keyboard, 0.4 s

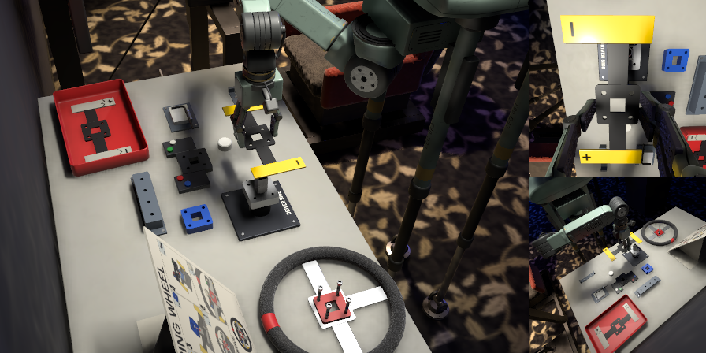R 15 831 946, 0 100 1, -94 1 -33, 63. Base. Camera 1844, 3 71 70, 100 -4 0

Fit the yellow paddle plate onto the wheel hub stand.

> d11 f10 s67 x9
